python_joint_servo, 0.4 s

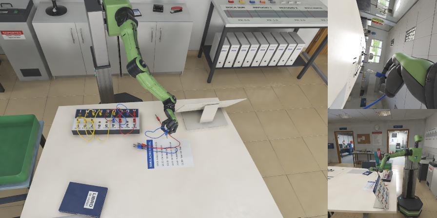R joints -43 78 71 -86 71, 117 -819 281, -78 -58 -24, 47 -80 37, 0, tips 18 36 106, 19 58 108, 6 45 63, -10 43 56. Torso joints 768. Base. Camera -199 -1463 1358, 26 58 -77, 94 -32 8
arm.servo_j([-0.751, 1.356, 1.235, -1.509, 1.235])
arm.gripper.move(0.000)
arm.move_thumb(0.018, 0.036, 0.106)
arm.move_index(0.019, 0.058, 0.108)
arm.move_middle(0.006, 0.045, 0.063)
arm.move_ring(-0.010, 0.043, 0.056)
torso.move(0.768)
base.move(0.000, 0.000, 0.000)

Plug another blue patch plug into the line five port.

arm.servo_j([-0.686, 1.429, 1.151, -1.701, 1.131])
arm.move_thumb(0.020, 0.055, 0.093)
arm.move_index(0.022, 0.039, 0.095)
arm.move_ring(-0.010, 0.044, 0.056)
